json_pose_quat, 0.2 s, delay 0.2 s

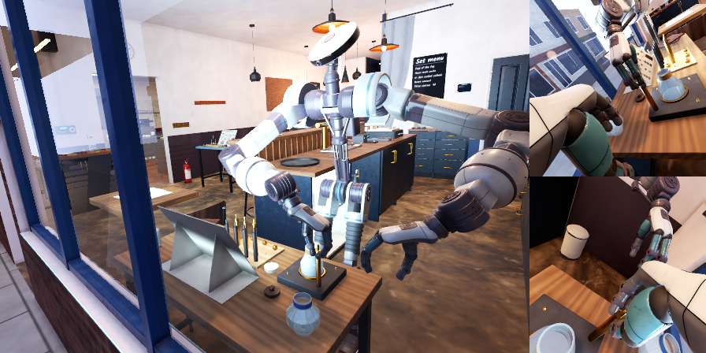R 569 214 880, 0 3 -100, -5 100 3, 5, tips 20 45 153, 34 72 154, 9 68 153. L 569 432 892, 13 -23 -96, -47 84 -26, 68, tips 21 -14 153, 34 -102 155, 9 -102 154. Base. Camera 1310 658 1338, -73 -65 -22, -65 76 -6
{"right": {"position": [0.569, 0.214, 0.880], "rotation": [0.000, -0.023, 1.000, 0.017], "gripper": 0.005, "thumb": [0.020, 0.045, 0.153], "index": [0.034, 0.072, 0.154], "middle": [0.009, 0.068, 0.153]}, "left": {"position": [0.569, 0.432, 0.892], "rotation": [0.033, -0.251, 0.959, -0.129], "gripper": 0.068, "thumb": [0.021, -0.014, 0.153], "index": [0.034, -0.102, 0.155], "middle": [0.009, -0.102, 0.154]}, "base": [0.000, 0.000, 0.000]}

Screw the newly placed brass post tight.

{"right": {"position": [0.565, 0.215, 0.878], "rotation": [0.006, 0.265, 0.964, 0.022], "gripper": 0.000, "thumb": [0.024, 0.063, 0.147], "index": [0.032, 0.064, 0.152], "middle": [0.009, 0.063, 0.151]}, "left": {"rotation": [0.032, -0.251, 0.959, -0.129]}}
